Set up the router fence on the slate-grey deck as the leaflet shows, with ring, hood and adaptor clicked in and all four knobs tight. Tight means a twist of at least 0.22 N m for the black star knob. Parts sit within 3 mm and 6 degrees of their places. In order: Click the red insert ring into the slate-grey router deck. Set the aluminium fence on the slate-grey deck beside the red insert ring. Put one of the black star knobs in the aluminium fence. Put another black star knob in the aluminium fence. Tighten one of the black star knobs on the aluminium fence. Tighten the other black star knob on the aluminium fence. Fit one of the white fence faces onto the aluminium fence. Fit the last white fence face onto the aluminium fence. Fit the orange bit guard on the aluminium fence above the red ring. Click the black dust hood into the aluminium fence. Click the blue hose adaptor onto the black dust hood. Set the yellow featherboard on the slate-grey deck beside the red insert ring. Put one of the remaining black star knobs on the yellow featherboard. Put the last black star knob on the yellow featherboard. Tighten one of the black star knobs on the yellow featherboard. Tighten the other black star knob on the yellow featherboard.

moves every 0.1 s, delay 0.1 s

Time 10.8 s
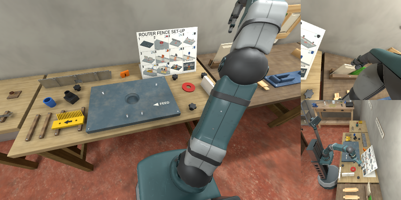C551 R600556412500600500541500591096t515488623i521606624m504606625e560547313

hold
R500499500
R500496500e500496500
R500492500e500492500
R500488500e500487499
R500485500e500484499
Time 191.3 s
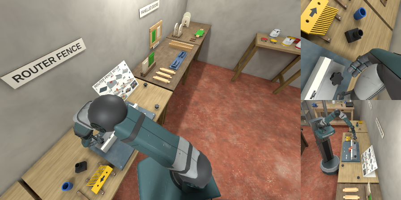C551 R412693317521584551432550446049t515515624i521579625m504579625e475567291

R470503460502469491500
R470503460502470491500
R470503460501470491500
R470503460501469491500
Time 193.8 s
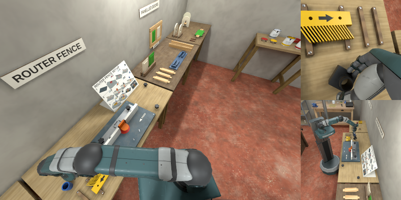C551 R386714283490580559514560421049t515515624i521579625m504579625e456604271

R500504501i500495500m500495500
R500504501t500504500i500495500m500495500
R500504502i500495500m500495500
R500503502t500499500i500495500m500495500
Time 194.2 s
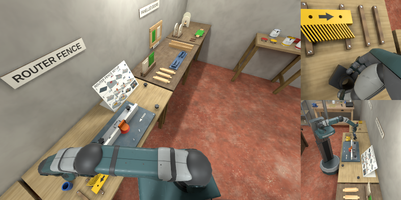C551 R386716283490580559514560421038t515520624i521573625m504573625e456605271

R501502501i499500500m500495500
Rt500507499i500497499m500499499
R500501500t501517497i500493498m501498499
Ri500492498
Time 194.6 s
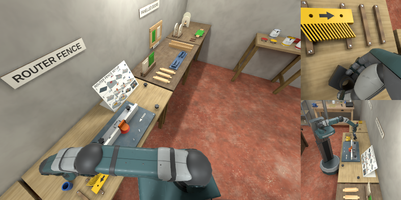C551 R386716283490580559514560421036t515518624i521569625m504568626e456606272

Rt501517497m500496499
R500500500t501518496i499491498m500495498
R500493500t501520495i499490497m500494498
R500483501500501500500
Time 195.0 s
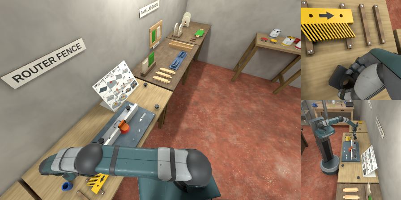C551 R386716283490580559514560421033t515521624i521568625m504569625e456606272

R500468505500504501500i499487497m501493498
R499458512500508501500t501515497i500487497m501493498
R497457525500517502500
R497462537500525503500
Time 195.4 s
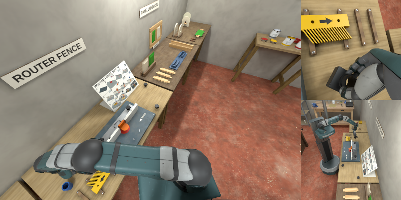C551 R386705286492580560509560421026t515526623i521567625m504568625e457597273

R500471543500531503500
R505478544499533504500
R511485542499534504500
R515490541499533504500
